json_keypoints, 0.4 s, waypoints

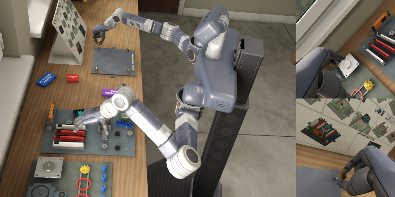R 675 -466 59, 0 0 -100, 98 -19 0, 2, tips 17 34 124, 16 58 125, 7 45 63, -10 43 56, -22 42 51. L 431 397 248, 0 0 -100, -100 0 0, 96, tips 15 12 123, 21 -106 124, 4 -106 125, -13 -107 122, -28 -104 102. Base. Camera 137 1336 1293, 8 -75 -66, -97 -20 11
{"right": {"points": [674.8, -465.7, 178.7, 664.1, -463.5, 58.7, 686.1, -467.7, 58.7], "thumb": [16.6, 33.8, 124.3], "index": [15.9, 57.7, 125.2], "middle": [6.6, 44.7, 62.8], "ring": [-9.8, 42.7, 55.7], "little": [-22.1, 42.1, 50.8]}, "left": {"points": [431.1, 397.3, 367.7, 372.6, 397.2, 247.9, 488.6, 397.2, 247.5], "thumb": [15.0, 12.0, 123.1], "index": [21.1, -105.7, 124.2], "middle": [4.0, -106.2, 125.3], "ring": [-12.5, -106.9, 121.5], "little": [-28.1, -104.4, 102.2]}, "base": [0.0, 0.0, 0.000]}

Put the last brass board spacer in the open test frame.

{"right": {"points": [675.3, -465.8, 168.9, 665.9, -463.8, 48.9, 685.5, -467.5, 49.0], "thumb": [17.3, 44.8, 121.2], "index": [17.6, 46.8, 121.4], "ring": [-9.9, 42.8, 55.6], "little": [-21.5, 41.3, 51.3]}, "left": {"points": [431.2, 397.2, 367.7, 372.7, 397.1, 247.9, 488.7, 397.1, 247.4]}, "base": [-0.1, 0.0, 0.000]}
